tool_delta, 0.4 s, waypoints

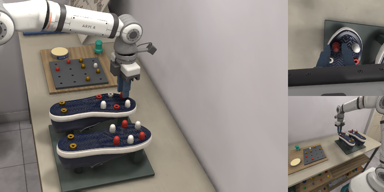R 3 727 988, 0 100 0, 51 -1 -86, 25. Base. Camera 1663, 6 60 80, 100 -10 0

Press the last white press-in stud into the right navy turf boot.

R500500494500500500503 B500500500
